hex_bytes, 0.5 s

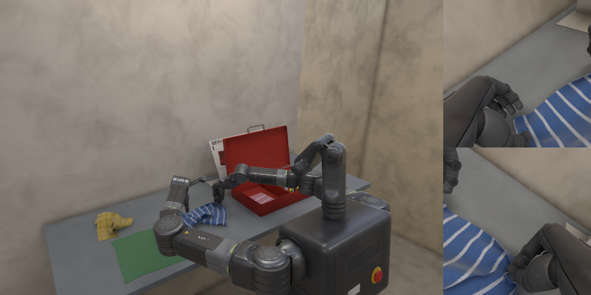R -33 756 1301, -19 98 -7, -67 -8 74, 0, tips 9 40 124, 18 43 123, 4 53 128, -13 47 122, -28 49 109. L -175 724 1207, 14 98 15, 43 8 -90, 34, tips 15 -22 124, 21 -71 125, 4 -71 126, -13 -71 121, -28 -74 109. Base. Camera 782, 0 34 94, 100 1 0

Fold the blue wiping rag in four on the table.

800800800800800800FFF8008008008008008008008008008008008008008008008B5A2665772F692A0DA54800800800800800800800800800800800800800800800800800800
